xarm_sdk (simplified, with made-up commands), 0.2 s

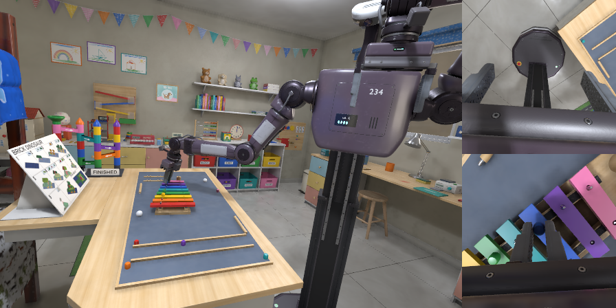R 99 -805 84, 1 -26 -97, -100 -5 0, 15. L 375 27 522, 0 0 -100, 0 -100 0, 110. Base. Camera 974 -55 484, -89 -41 -20, -43 90 10
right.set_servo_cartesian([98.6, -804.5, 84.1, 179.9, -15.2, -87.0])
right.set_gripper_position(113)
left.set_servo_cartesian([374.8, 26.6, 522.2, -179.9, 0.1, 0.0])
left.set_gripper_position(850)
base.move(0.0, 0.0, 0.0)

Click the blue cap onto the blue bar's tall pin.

right.set_servo_cartesian([99.3, -804.2, 82.0, 179.9, -15.2, -86.9])
right.set_gripper_position(3)
left.set_servo_cartesian([374.6, 26.4, 522.2, -180.0, 0.2, 0.0])
